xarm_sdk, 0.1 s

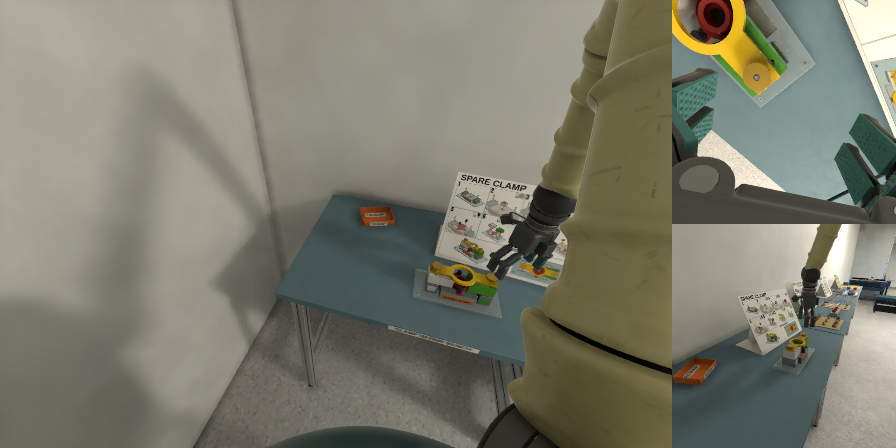R 391 -669 145, 0 0 -100, -12 -99 0, 112. Base. Camera 128 -35 697, 72 -30 -63, -39 -92 0
arm.set_servo_cartesian([390.7, -669.2, 145.4, -179.9, 0.0, -6.7])
arm.set_gripper_position(849)
base.move(0.0, 0.0, 0.0)

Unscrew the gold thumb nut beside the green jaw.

arm.set_servo_cartesian([394.3, -666.9, 146.9, -180.4, 0.1, -28.2])
arm.set_gripper_position(850)
